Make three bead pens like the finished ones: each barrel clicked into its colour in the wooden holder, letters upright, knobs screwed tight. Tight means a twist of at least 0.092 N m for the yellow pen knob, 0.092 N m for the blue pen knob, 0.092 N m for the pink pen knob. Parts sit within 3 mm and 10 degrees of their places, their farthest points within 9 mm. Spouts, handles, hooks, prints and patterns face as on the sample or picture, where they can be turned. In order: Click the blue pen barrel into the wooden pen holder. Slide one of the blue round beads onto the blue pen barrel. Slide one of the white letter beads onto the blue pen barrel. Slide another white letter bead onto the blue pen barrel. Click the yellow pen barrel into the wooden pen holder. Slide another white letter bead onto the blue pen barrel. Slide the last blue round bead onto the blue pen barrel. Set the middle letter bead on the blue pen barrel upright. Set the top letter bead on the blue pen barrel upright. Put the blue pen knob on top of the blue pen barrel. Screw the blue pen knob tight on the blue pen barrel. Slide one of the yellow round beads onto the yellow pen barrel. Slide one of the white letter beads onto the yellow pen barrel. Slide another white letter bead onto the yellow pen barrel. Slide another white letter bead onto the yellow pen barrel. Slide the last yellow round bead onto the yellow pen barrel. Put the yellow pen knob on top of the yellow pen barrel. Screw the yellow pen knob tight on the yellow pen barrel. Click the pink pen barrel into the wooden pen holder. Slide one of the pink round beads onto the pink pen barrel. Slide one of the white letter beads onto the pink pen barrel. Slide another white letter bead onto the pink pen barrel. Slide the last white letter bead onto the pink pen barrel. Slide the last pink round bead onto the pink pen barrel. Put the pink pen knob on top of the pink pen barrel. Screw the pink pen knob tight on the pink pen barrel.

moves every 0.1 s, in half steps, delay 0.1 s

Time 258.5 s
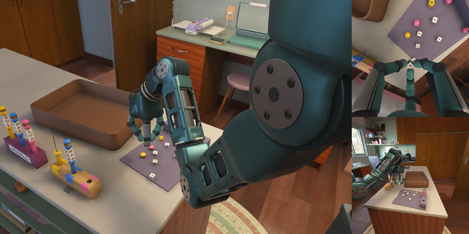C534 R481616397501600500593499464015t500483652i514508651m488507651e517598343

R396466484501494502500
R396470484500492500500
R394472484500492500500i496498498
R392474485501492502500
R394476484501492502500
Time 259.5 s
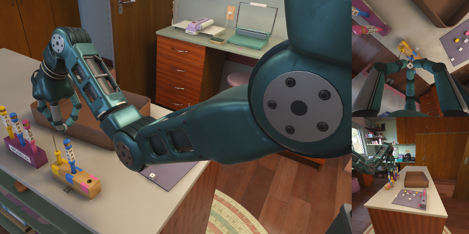C534 R427602389501600500597499477014t500484652i513508651m488507651e485578348

R478502497500498500500
hold
R498504501
hold
hold
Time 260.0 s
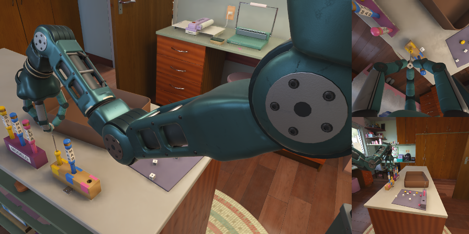C534 R422602389501600500597499478014t500484652i513508651m488507651e484577348

hold
R501512497501494502500m505498498
R503522497501490502500i496499499m505498498
R503524497500492500500m505498498
R502520499
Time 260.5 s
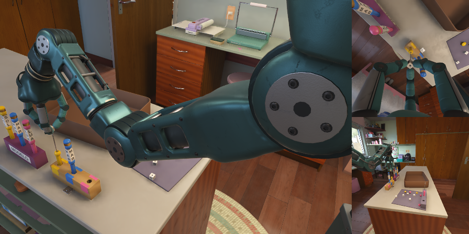C534 R423605389500600500598500482014t500484652i514508651m488507651e485578347

R500518500i496498498m505498498
R500516500i496498498m505498498
R500510500i496498498m505498498
R500506500i496499498m505498497
Ri496499498m505498497
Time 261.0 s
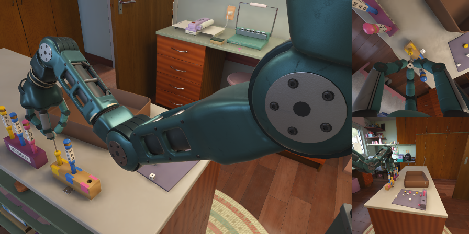C534 R423608389500600500598500483014t500484652i513508651m488507651e486579347

Ri496499498m505498497
R500504500i496499498m505498498
R500518500i496499498m505498498
R500532500i496499498m505498498
R502542499
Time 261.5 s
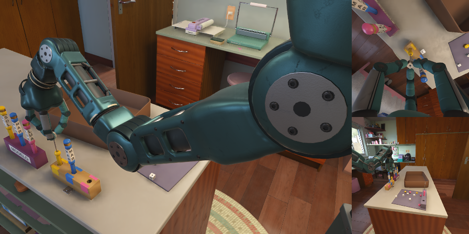C534 R423609389500600500598500483014t500484652i513508651m488507651e486580346

R500544500
R500544500
R500540500
R500530500
R500520500
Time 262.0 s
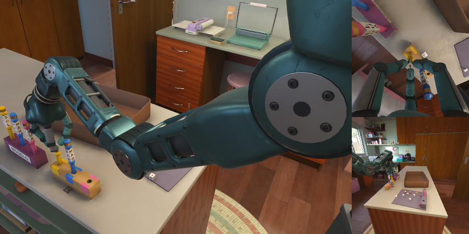C534 R423620389500600500598500483014t500484652i513508651m488507651e488583344

Rt500503498i496499499m505498498
hold
hold
hold
Rt500501499i498500499m502499499
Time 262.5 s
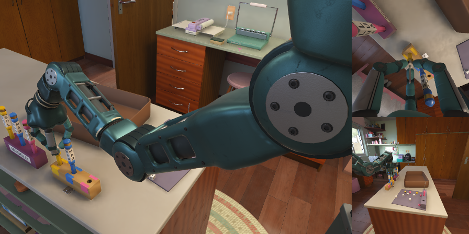C534 R423622389500600500598500483014t500484651i513508651m488507651e489584344

Rt500500501i500500499m501500500
Rt500499500i501501500m499501500
Rt500498500i502501500m498501500
Rt500498500m498501500
Rt500497500i502501500m498501500
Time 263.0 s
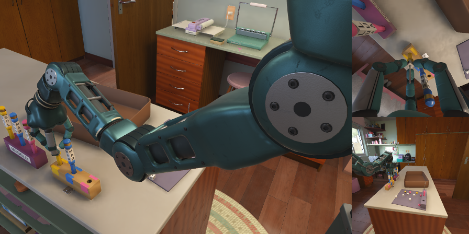C534 R423622388500600500598500483018t500481651i515509651m486508651e489584344

Ri503502501m496502501
Rt500498501i503502501m495503501
Rt500498501
Ri502501501
R500490500
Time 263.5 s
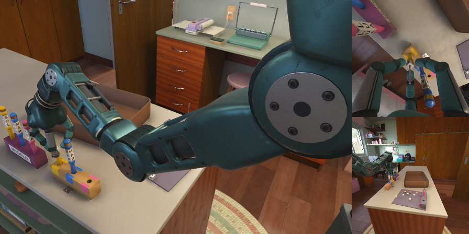C534 R423622388500600500598500483027t500478652i519511652m481511652e489584344

R500466500t500499500
R500438500
R500418500
R506420500
R519436500
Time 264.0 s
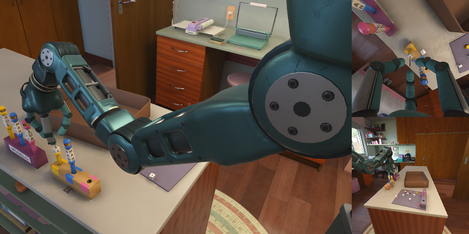C534 R423606388500600500598500483028t500477652i519511652m481511652e486579347

R544466500499502498500
R574494501498504501500
R597516500498506501500
R608530500499506498500
R606540501499506498500
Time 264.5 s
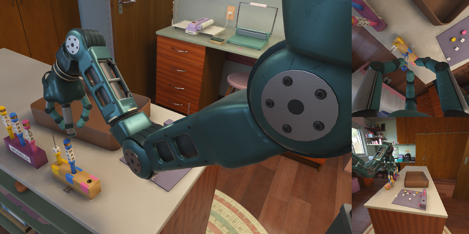C534 R443604388499600500598501479028t500477652i519511652m481511652e496588346

R603546500499506498500
R601552500499506498500
R599554501499506498500
R597558502500506500500
R595562500500506500500
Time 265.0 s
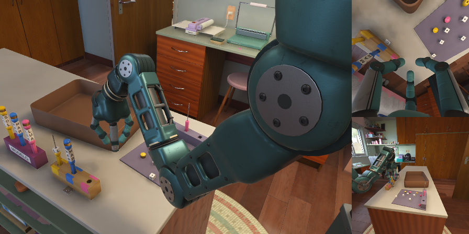C534 R470617388499600500596501474028t500477652i519511652m481511652e515600338

R589568500
R585574502499504498500
R570574500499504498500
R551568500499504498500
R530554501
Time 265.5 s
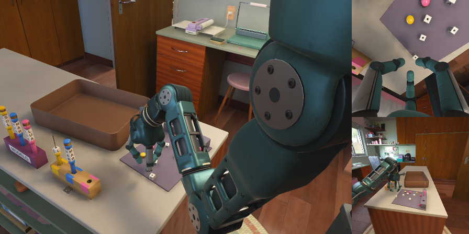C534 R490635388500600500595500470028t500477652i519511652m481511652e527606327

R513534500
R502518499
R500508500
hold
hold
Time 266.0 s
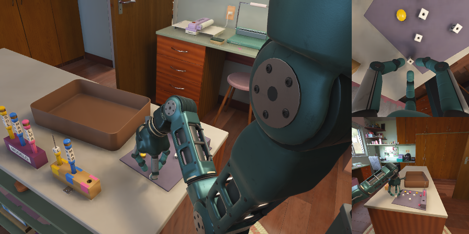C534 R491639388500600500595500470028t500477652i519511652m481511652e528607325

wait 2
R500514500i499499500m501500500
R500524500t500504499i495497498m505497498
R500528500t500502500i498499500m501499500
R500524500i498499499m502499499
R500518500t500504499i495497498m505497498
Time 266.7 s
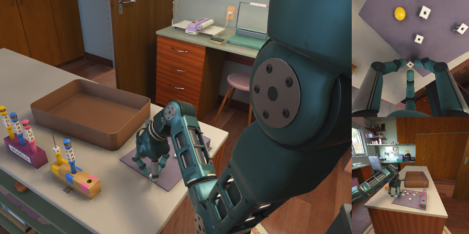C534 R491644388500600500595500470023t500479652i517510652m483510651e529607324

R500512500t500501500i499500500m501500500
Rt500503499i496498499m503498499
Rt500498501i504502502m497502502
hold
hold
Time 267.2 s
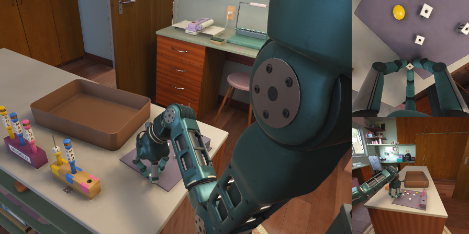C534 R491645388500600500595500470021t500481652i516509652m484509652e529607323

Rt500504501i497498501m503498501
Rt500505500
Rt500505500i495497500m504497500
Rt500504499i495497498m505497498
R500492500t500506497i492496496m508495496
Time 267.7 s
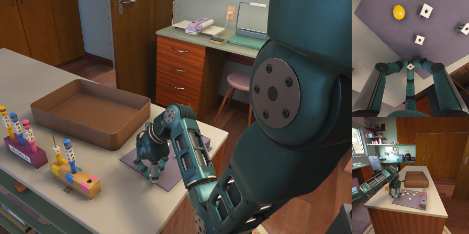C534 R491645388500600500595500470015t500485653i513508653m486508653e529607323

R498470501i493496496m507496496
R490446501i494497497
R475426500
R456418500
R439420501500498500500
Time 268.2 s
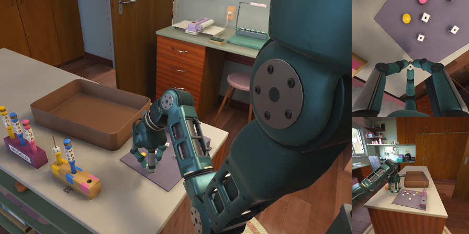C534 R488632388500600500595500470013t500486652i513507652m487508652e527606327

R426430499
R418436500
R413444499498498501500
R410450500
R408456501500496500500
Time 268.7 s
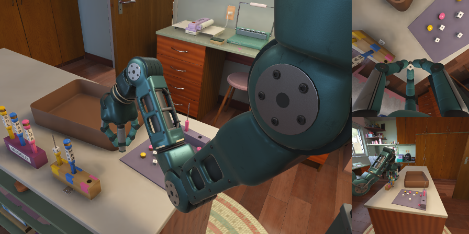C534 R465613389500600500596500471013t500486652i513507652m487508652e511597341

R405458500
R403462500501498502500
R401466501501498502500
R401472501501496502500
R401478501
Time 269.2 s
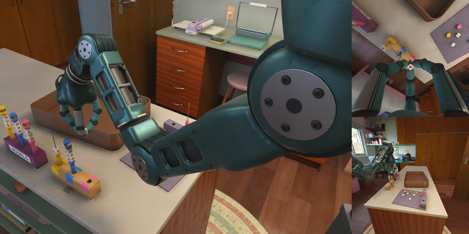C534 R439603389500600500597500474013t500486652i513507652m487508652e493585347

R411486500
R429494500501498502500
R451502499
R475508500
R492508501
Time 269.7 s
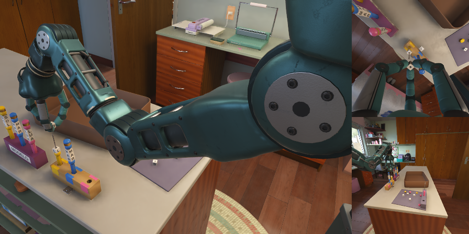C534 R423602389500600500597500475013t500486652i513507652m487508652e484577348

hold
R500504500
hold
hold
hold
R500512500500492500500
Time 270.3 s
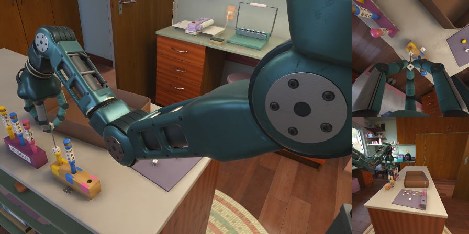C534 R422602389499600500597500475013t500486652i513507652m487508652e484577347

R502522499500486500500
R502526499502486499500
R500522500502490499500
R500520500
R500518500
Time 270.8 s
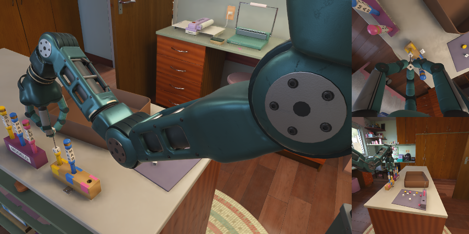C534 R423607389500600501599500485013t500486652i513507652m487508652e485579347

R500512500
R500506500
hold
hold
R500518500
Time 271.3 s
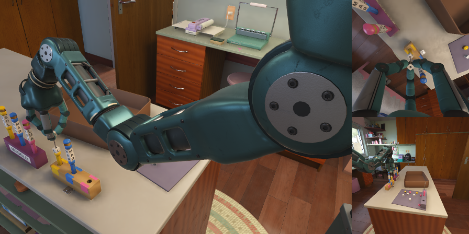C534 R423609389500600500599500485013t500486652i513507652m487508652e486579347

R500536500
R500546500
R500544500
R499534498
R499522498
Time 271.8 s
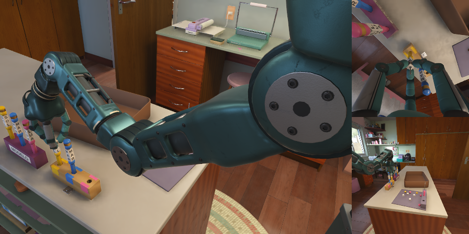C534 R423617389500600500599500485013t500486652i513507652m487508652e487582345

R500512500
hold
hold
hold
Rt500502499i497498498m503498498
Rt500500501i499500500m501500500
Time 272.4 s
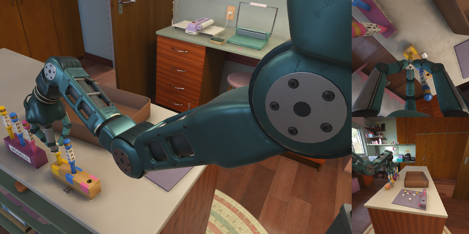C534 R423619389500600500599500485013t500486652i513507652m487508652e488582345

Rt500499500i501501500m499500500
Rt500498500i502501500m499501500
Rt500498499i502501500m498501500
Rt500497500i503501500m497501500
Rt500495500i505503500m495503500
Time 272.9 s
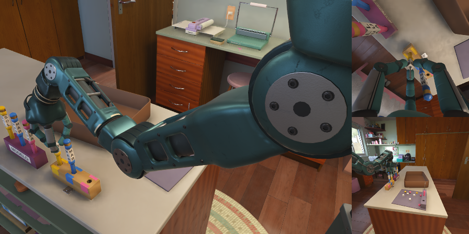C534 R423619389500600500599500485019t500482652i515509652m484509652e488583345

Rt500495500
hold
hold
hold
hold
R500488500
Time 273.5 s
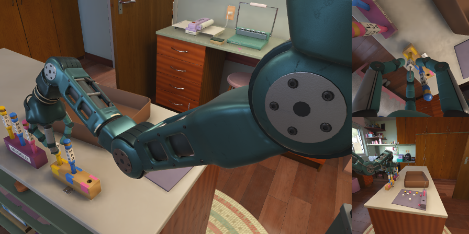C534 R423619389500600500599500485029t500478652i519511652m480511652e488583345

R500466500
R500442500
R500428500
R509434501
R525458505497498499500
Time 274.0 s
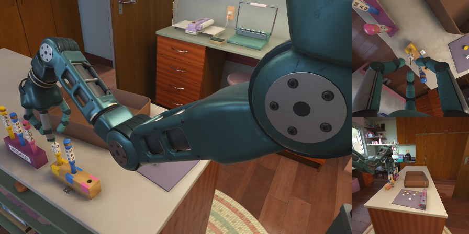C534 R423605389500600501599500485029t500478652i519511652m480511652e485578347

R550486511497494499500
R578508519500492500500
R598526522500492500500
R604534523500490500500
R602540523499490498500
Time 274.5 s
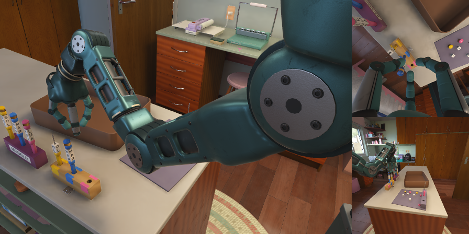C534 R441606393499600500600501490029t500478652i519511652m480511652e494584349

R600546522499490498500
R598550522499490498500
R598552522500490500500
R597554521500492500500
R595558519499492498500
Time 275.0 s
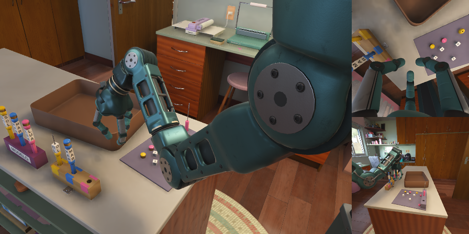C534 R467617398499600500600501500029t500478652i519511652m480511652e511593348

R591562521499492498500
R587566520499492498500
R575566517500492500500
R554562512
R532548508
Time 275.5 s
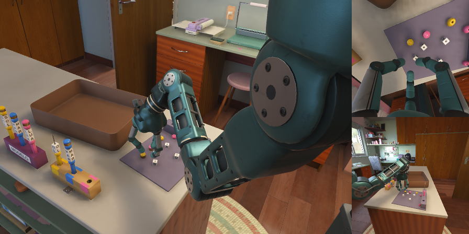C534 R489634403499600500600501507029t500478652i519511652m480511652e523599345

R514532504
R504518501501498497500
hold
R498502501500500500500
R498500501
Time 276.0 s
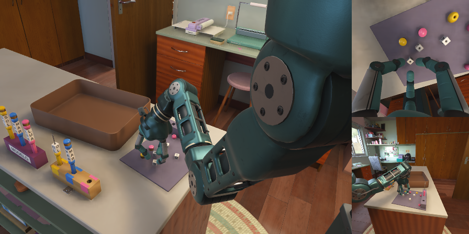C534 R492639404500600500600500508029t500478652i519511652m480511652e526600343

hold
hold
R500514500i499499499m501499499
R500526500t500503499i495497498m506497498
R500528500t500501500i498499500m502499500
R499524498t500501500i499499500m501499500
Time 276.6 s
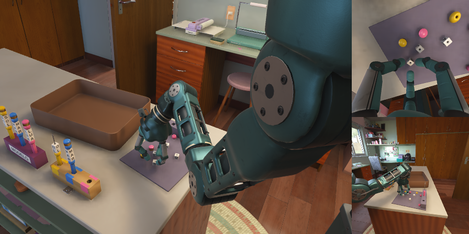C534 R492642404500600500600500507026t500478652i518510652m482510652e526600343

R499518498t500504499i495497498m504498498
R500512500t500499500i500500501m500500501
Rt500502499i497498499m503498499
Rt500499501i503502501m497501501
R500502500m498501501
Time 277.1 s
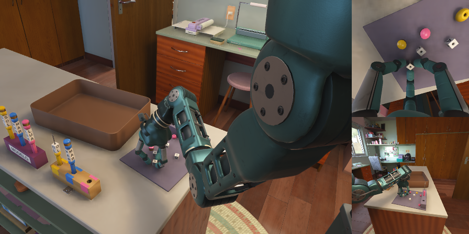C534 R492645404500600500600500507019t500480651i515508651m485509651e526600342

Ri503502501
Rt500501501i499499501m501499501
Rt500504500i497498500m504498500
Rt500505500i496498500
Rt500501499i499499499m502499499
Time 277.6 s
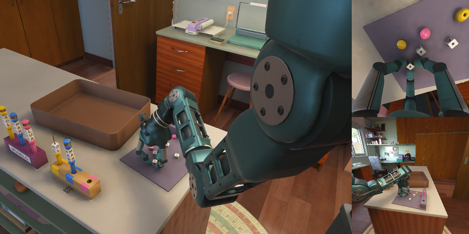C534 R492645404500600500600500507017t500483652i515508652m486508652e526600342

Rt500504499i495497498m505497498
Rt500505498i493496497m507496497
R498500501
R497482499
R495458497
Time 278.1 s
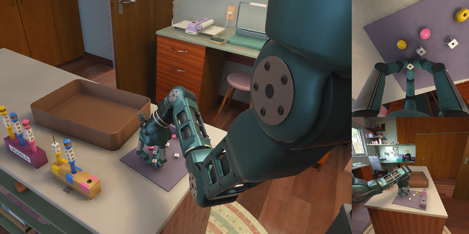C534 R492645404500600500600500507013t500485652i513507652m487507652e526600342

R480436496500502500500
R460424492500506500500
R441422488500508500500
R427430484500508500500
R418438483500510500500
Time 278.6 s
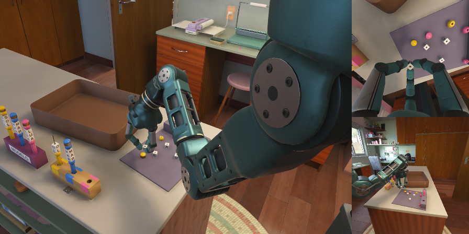C534 R483627402500600501600500503013t500485652i513507652m487507652e522598345

R414446482498512501500
R412452481498512501500
R409456479500512500500
R407460480500512500500
R405462479500512500500
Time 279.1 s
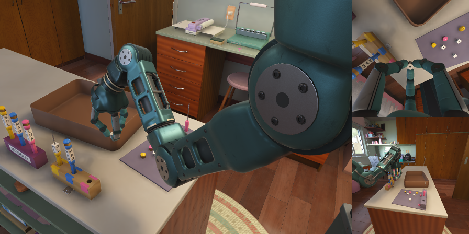C534 R460613397500600500600500492013t500485652i513507652m487507652e508592348

R405466479501512502500
R405470479501512502500
R403474479501512502500
R405476479500512500500
R420484482500510500500
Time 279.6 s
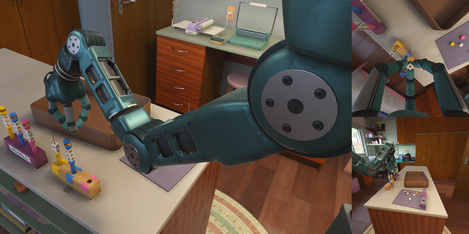C534 R432603391500600500598499480013t500485652i513507652m487507652e489581349

R441490486501506502500
R466498492501504502500
R482502496
hold
hold
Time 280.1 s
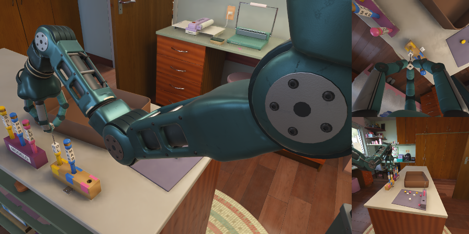C534 R422602389500600500597500477013t500485652i513507652m487507652e484577348

hold
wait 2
R502516499500498500500
R502528499500496500500
R502528499
R500520500
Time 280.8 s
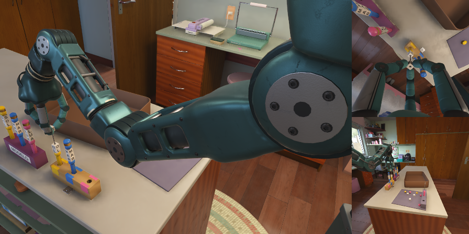C534 R423605389500600500598500479013t500485652i513507652m487507652e485579347

R500518500
R500516500
hold
hold
R500502500
